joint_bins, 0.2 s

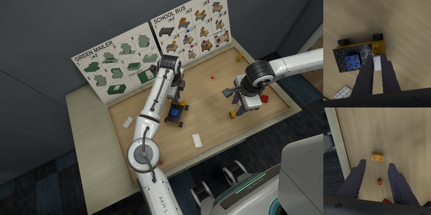R joints 115 50 -105 121 -75 86 0, 378 -197 114, 0 0 -100, 92 -38 0, 46. L joints 102 -2 -101 48 106 -90 -93, 566 -2 115, 0 0 -100, 62 -78 0, 15. Torso joints 282. Base. Camera 239 129 811, 43 -6 -90, -49 -85 -17

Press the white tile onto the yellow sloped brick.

128 128 128 128 128 128 128 92 128 128 128 128 128 128 128 0 128 128 128 128
